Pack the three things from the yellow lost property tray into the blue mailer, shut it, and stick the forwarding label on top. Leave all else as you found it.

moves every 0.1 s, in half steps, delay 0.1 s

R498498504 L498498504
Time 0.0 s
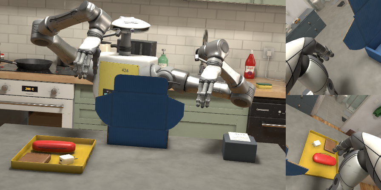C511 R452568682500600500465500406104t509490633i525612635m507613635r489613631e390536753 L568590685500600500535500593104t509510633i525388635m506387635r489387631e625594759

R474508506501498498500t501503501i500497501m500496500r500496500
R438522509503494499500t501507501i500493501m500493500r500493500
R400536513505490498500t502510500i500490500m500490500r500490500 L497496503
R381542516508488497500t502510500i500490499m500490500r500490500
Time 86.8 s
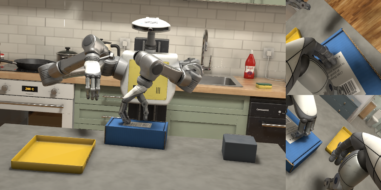C511 R455596710500600500510500401039t514523634i524578635m507579635r489580632e393589786 L502613690526596497596474490053t513484634i525414635m507414635r488414632e559579756

L596478494e572498493
L608498495
L576522497
L530528500
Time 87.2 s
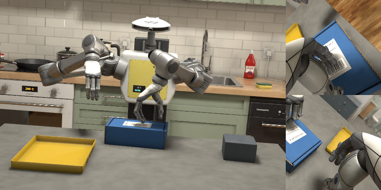C511 R456596710500600500510500401039t514523634i524578635m507579635r489580632e393589786 L519612688526597497596474490053t513484634i525414636m507414636r488414632e571580754

L504516503
L502498504
L504482501
L512454501i501498500m500498500
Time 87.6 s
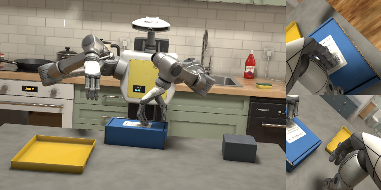C511 R455596710501600500510500401039t514523634i524578635m507579635r489580632e393589787 L520613688526597497596474490053t513484634i525415635m507415635r488414632e574582754

L522424501i500499500
L538408501
L552404500
L556416499m500501500
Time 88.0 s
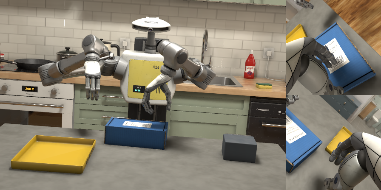C511 R455596710501600500510500401039t514523634i524578635m507579635r489580632e393589787 L526598687526596497596474490054t513484634i525414635m507414635r488414632e574574755

L548436498
L532460500
L514482502
hold
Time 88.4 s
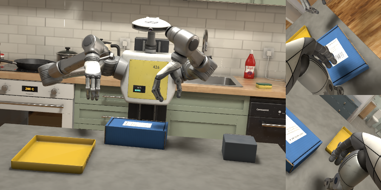C511 R456596710500600500510500401039t514523634i524578635m507579635r489580632e393589787 L534587686526597497596474490053t513484634i525414635m507415635r488414632e575564756

hold
hold
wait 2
L505500507
hold
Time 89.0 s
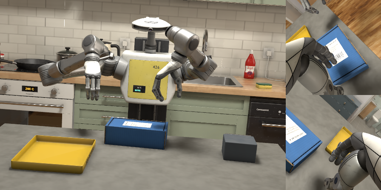C511 R455596710500600500510500401039t514523634i524578635m507579635r489580632e393589787 L534587686526596497596474490053t513484634i525414635m507415635r488414632e575564756

hold
hold
hold
hold
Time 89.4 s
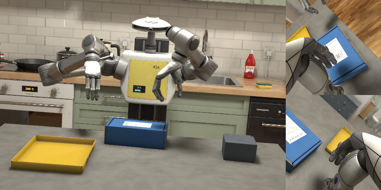C511 R455596710500600500510500401039t514523634i524578635m507579635r489580632e393589787 L534587686526596497596474490053t513484634i525414635m507415635r488414632e576564756

hold
hold
hold
hold
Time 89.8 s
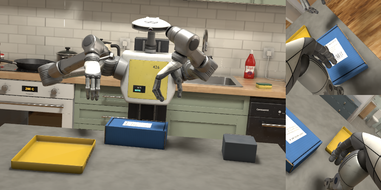C511 R455596710500600500510500401039t514523634i524578635m507579635r489580632e393589787 L534587686526596497596474490053t513484634i525414635m507415635r488414632e576564756

done
